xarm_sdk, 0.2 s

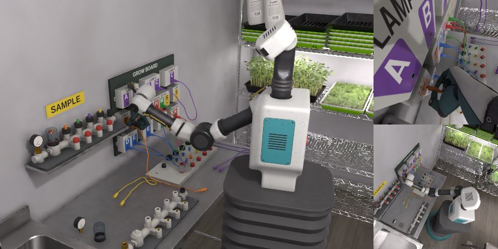R 656 -317 221, 59 23 -78, -24 -86 -44, 1, tips 20 35 106, 18 56 109, 7 45 62, -10 43 56, -22 42 51. Base. Camera -32 1224 975, 24 -88 -40, -96 -26 0
arm.set_servo_cartesian([656.3, -316.8, 221.0, -150.2, -26.6, -30.1])
arm.set_gripper_position(9)
arm.move_thumb(20.0, 34.9, 106.2)
arm.move_index(18.4, 56.2, 108.7)
arm.move_middle(6.6, 45.5, 62.4)
arm.move_ring(-9.9, 43.4, 55.9)
arm.move_little(-22.4, 41.8, 50.5)
base.move(0.0, 0.0, 0.0)

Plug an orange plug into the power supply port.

arm.set_servo_cartesian([657.5, -317.8, 219.7, -150.0, -27.4, -28.7])
arm.set_gripper_position(0)
arm.move_thumb(23.1, 58.8, 91.2)
arm.move_index(24.4, 33.2, 89.7)
arm.move_middle(6.6, 45.5, 63.0)
arm.move_ring(-9.9, 43.5, 56.0)
arm.move_little(-22.1, 41.7, 50.6)
base.move(0.0, 0.2, 0.0)
